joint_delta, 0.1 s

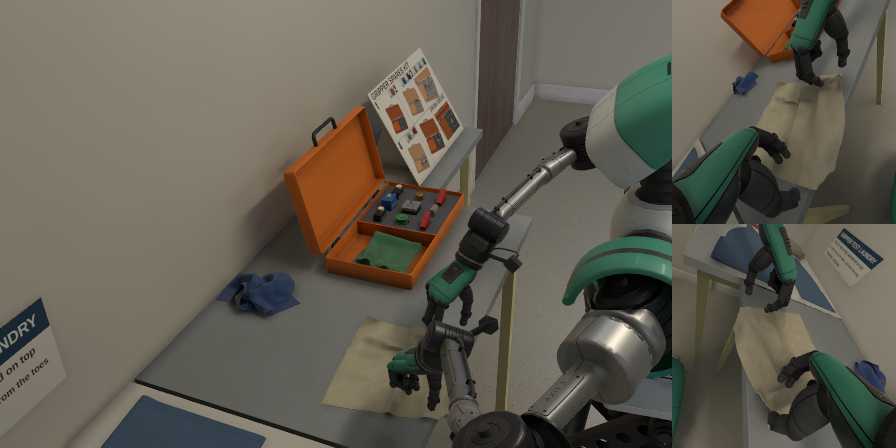R joints 76 57 -93 126 55 -49 25, 390 -69 848, -3 -4 -100, 60 79 -5, 42, tips 15 18 125, 24 75 126, 6 75 125, -10 40 66, -22 39 59. L joints 70 71 -90 134 43 -51 43, 378 142 848, -4 2 -100, -84 55 5, 42, tips 15 -18 124, 24 -75 125, 6 -75 125, -10 -40 66, -21 -39 60. Torso joints 260. Base. Camera 19 1115 1838, 40 -76 -51, -90 -43 -6

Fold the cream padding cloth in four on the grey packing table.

R510503508508517489497501t500500500i500500500m500500500r500500500l500500499 L510505508509520490493501t500500500i500501500m500500500r500500500l500500500 B500500500
